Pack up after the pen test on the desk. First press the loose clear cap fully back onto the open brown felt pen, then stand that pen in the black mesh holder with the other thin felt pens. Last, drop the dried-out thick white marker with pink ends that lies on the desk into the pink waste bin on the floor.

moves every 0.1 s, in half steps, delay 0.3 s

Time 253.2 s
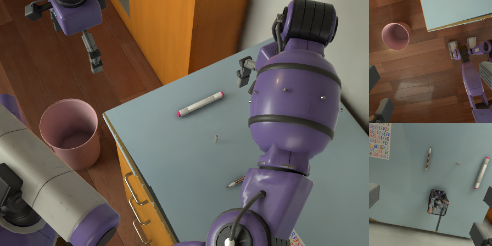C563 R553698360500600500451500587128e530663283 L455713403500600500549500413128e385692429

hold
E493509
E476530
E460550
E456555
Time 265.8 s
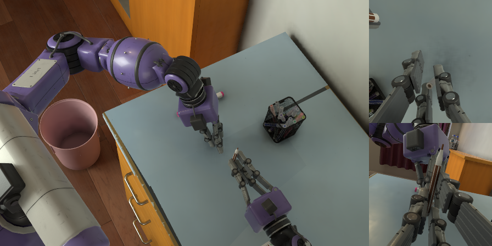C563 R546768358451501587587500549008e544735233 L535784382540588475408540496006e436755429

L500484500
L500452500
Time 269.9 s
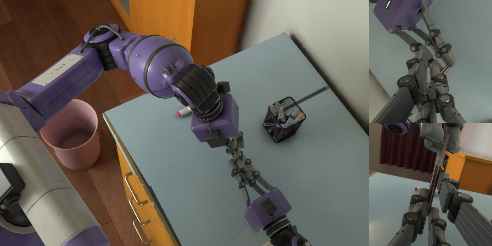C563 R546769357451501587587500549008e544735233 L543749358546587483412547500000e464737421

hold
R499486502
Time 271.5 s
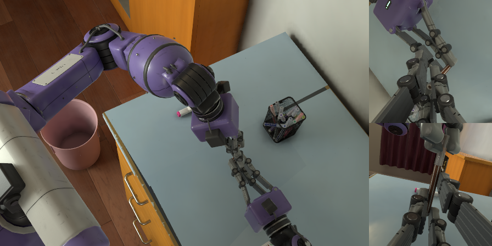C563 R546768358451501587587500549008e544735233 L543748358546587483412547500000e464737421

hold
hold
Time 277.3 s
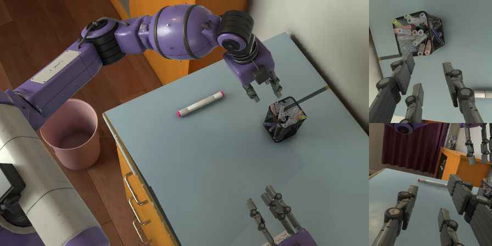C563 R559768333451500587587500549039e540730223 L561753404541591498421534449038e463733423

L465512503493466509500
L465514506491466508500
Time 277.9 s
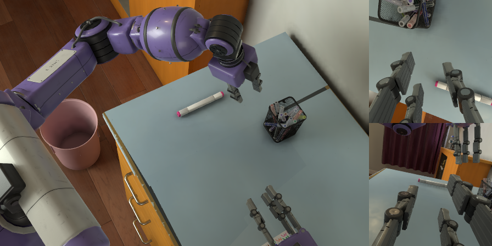C563 R559768333451500587587500549039e540730223 L549756406531595505447522418038e459735425

L468518505494464508500e481486511
L468518505491466508500e481488511
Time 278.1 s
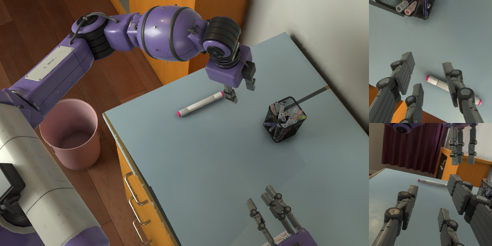C563 R559768333451500587587500549039e540730223 L546758406527596507459518411038e457733426

L469522504491466508500e485488509
L471522505493464509500e485488509
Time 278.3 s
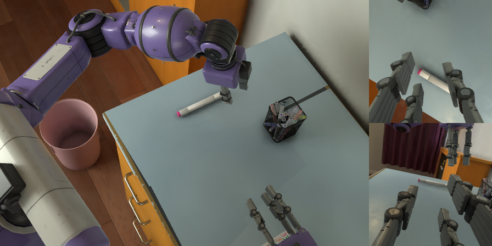C563 R560768333451500587587500549039e540730223 L542760407523597508471515405038e455732428

L471520505493464509500e484496508
L468520505493464509500e484492508
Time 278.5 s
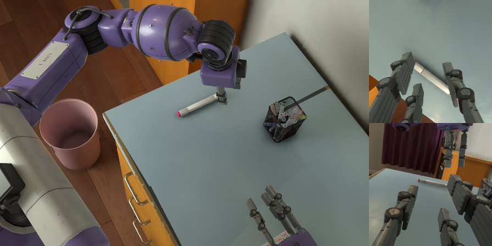C563 R559768333451500587587500549039e540730223 L538763407519598508484511402038e452731429

L469520504493464509500e480486510
L469520504494464508500
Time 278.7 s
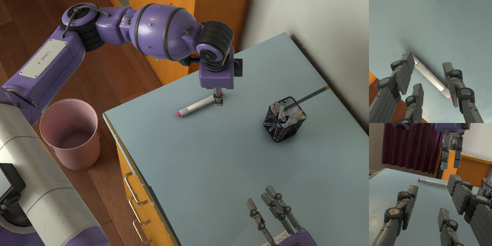C563 R559768333451500587587500549039e540730223 L535765408514599508498508400038e451729430

L469520504492466507500
L468520505491466508500
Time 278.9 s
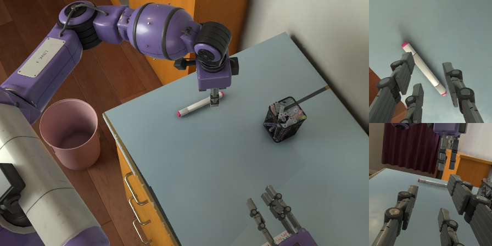C563 R559768333451500587587500549039e540730223 L532767408510599506512505401038e449729431

L471518505494468508500
L475518503495474506500
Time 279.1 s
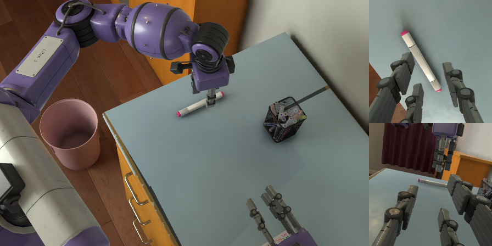C563 R559768333451500587587500549039e540730223 L527770409506600504529502404038e446729432

L482512504496482505500
L490506503
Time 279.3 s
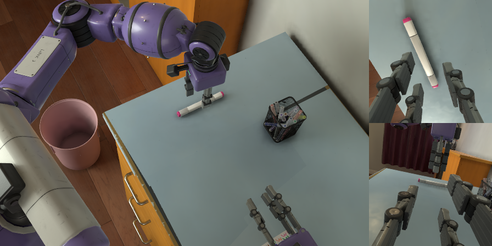C563 R559768333451500587587500549039e540730223 L524772409503600502538501408038e445729432

hold
hold
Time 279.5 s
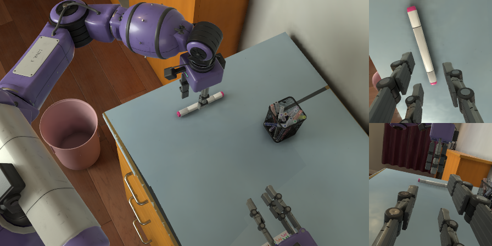C563 R559768333451500587587500549039e540730223 L522774410501600501546501411038e443730433

L501500498500500500500
hold
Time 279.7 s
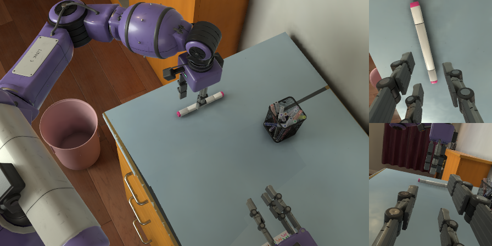C563 R559768333451500587587500549039e540730223 L521774410500600501548501412038e442730433

hold
L513522510
L524542518
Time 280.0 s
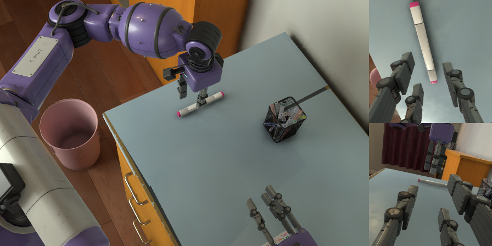C563 R559768333451500587587500549039e540730223 L521774410500600501548501412038e442730433

L522552517497498500500
L516548512
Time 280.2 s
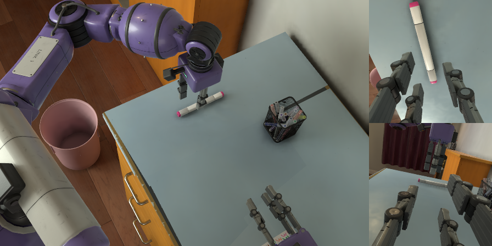C563 R559768333451500587587500549039e540730223 L521774410500600501548501412038e442730433

L508538506
L502526501
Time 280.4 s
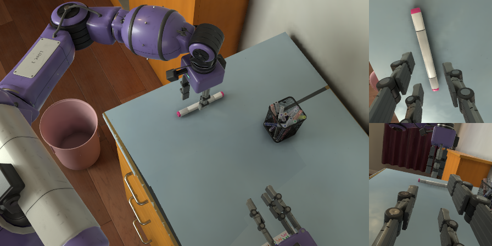C563 R559768333451500587587500549039e540730223 L524779412500600501548500412038e444732432

L500514500
hold
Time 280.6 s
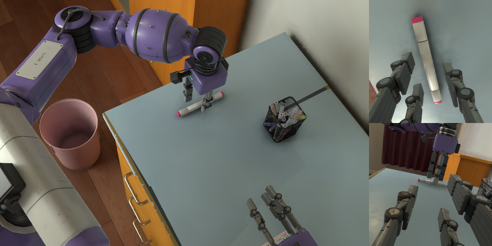C563 R559768333451500587587500549039e540730223 L526785413500600499549499413038e445736432

hold
L500500500500500500462
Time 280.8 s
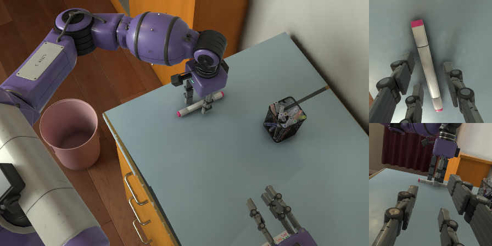C563 R559768333451500587587500549039e540730223 L526787413500600499549499413038e444736432

hold
hold
hold
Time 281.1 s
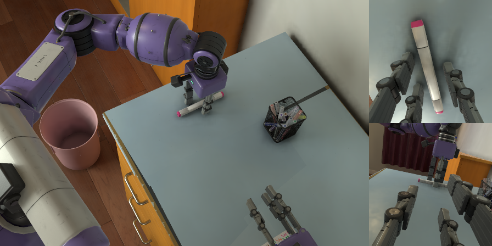C563 R559768333451500587587500549039e540730223 L526788413500600500549500413038e444737432

hold
hold
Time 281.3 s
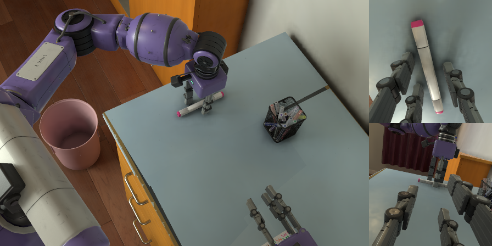C563 R559768333451500587587500549039e540730223 L526788413500600500549500413035e444737432

L500494500
L496468502
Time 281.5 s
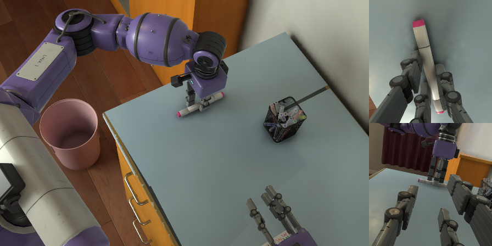C563 R559768333451500587587500549039e540730223 L526788413500600500549500413014e444737432

L485442506e490466510
L457440517
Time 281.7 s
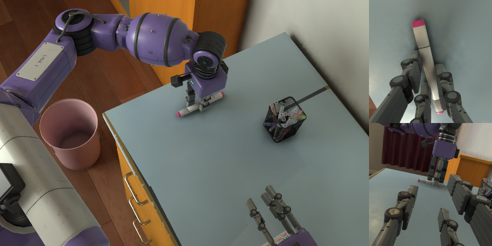C563 R559768333451500587587500549039e540730223 L526788413500600500549500413014e444737432

L426454526
L409474536
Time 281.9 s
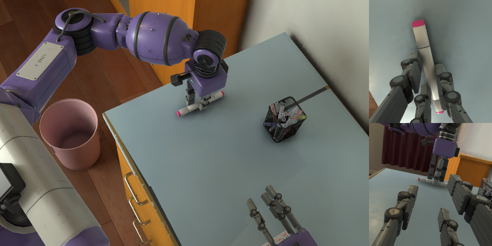C563 R560768334451500587587500549039e540730223 L526785413500600500549500413014e444735432

R499500502 L405488538
L403496536
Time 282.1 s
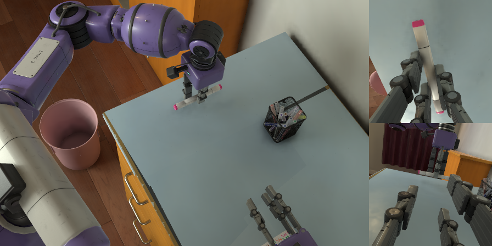C563 R560768333451500587587500549039e540730223 L519777416501600500549500413014e436729435

L402498538
R500500500 L402500538
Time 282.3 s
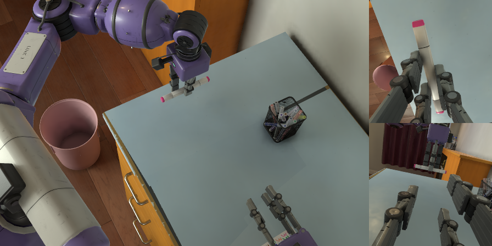C563 R559768333451500587587500549039e540730223 L509774420501600500549499413014e424726438

L402500538
L405500538
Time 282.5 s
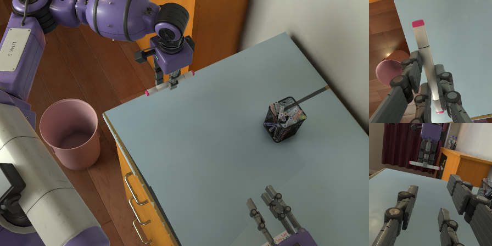C563 R559768334451500587587500549039e540730223 L501774423501600500549500413014e418724439

L405502538
L405508538
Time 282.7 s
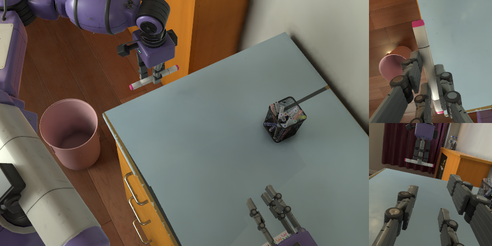C563 R559768334451500587587500549039e540730223 L490774427501600500549500413014e406717439

L406518536
L412532535e459422455
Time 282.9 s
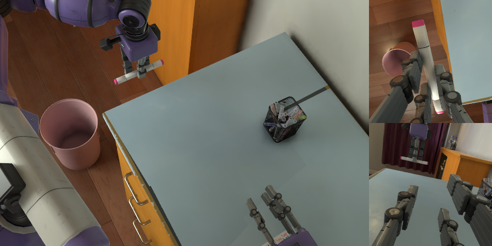C563 R559768334451500587587500549039e540730223 L477774433501600500549499413014e390702434

L417548535e470450467
L427564529502500501500
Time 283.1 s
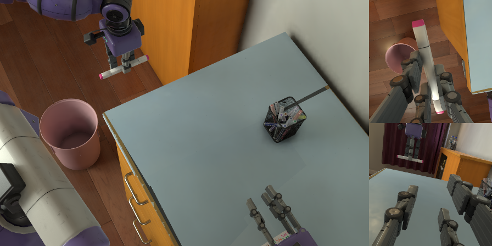C563 R559768334451500587587500549039e540730223 L468775436500600500549499413014e386696431

L436576524
L446584521
